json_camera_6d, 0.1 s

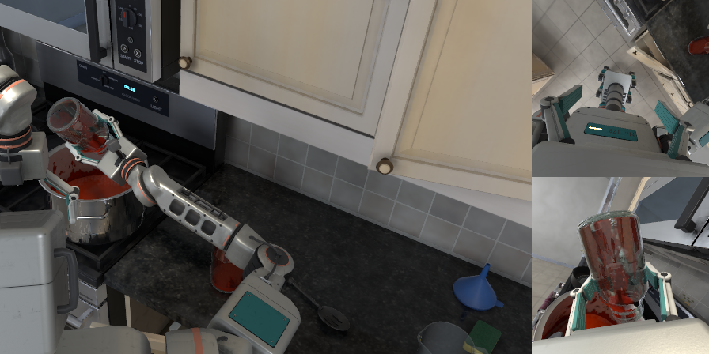R -459 -117 1464, -73 -53 43, 62 -77 11, 95. L -437 82 1056, -10 79 60, 98 -3 20, 144. Camera 2115, 10 -79 -60
{"right": {"position": [-0.459, -0.117, 1.464], "rotation": [-0.276, -0.348, -0.896, 0.623, -0.775, 0.110], "gripper": 0.095}, "left": {"position": [-0.437, 0.082, 1.056], "rotation": [-0.181, -0.611, 0.770, 0.978, -0.032, 0.205], "gripper": 0.144}}

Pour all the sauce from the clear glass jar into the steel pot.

{"right": {"position": [-0.456, -0.121, 1.464], "rotation": [-0.231, -0.405, -0.885, 0.642, -0.747, 0.174], "gripper": 0.075}, "left": {"position": [-0.437, 0.082, 1.056], "rotation": [-0.181, -0.612, 0.770, 0.978, -0.032, 0.205], "gripper": 0.144}}
